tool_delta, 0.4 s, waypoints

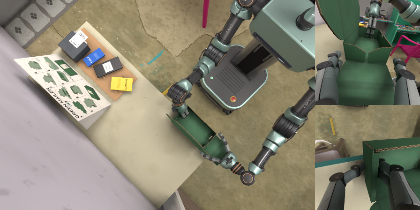R 130 1453 140, 15 95 -29, 69 -31 -66, 5, tips 0 -13 144, 12 9 144, -12 9 143. L 293 1436 -32, -68 27 68, 70 -5 71, 124, tips 0 71 148, 12 -70 149, -12 -69 148. Base. Camera 2337, 0 99 13, 100 0 0

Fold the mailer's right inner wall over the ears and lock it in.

R500500500500500500496t500515494i500488495m500488494 L533541496499504504503t500504498i500496498m500496498 B500500500
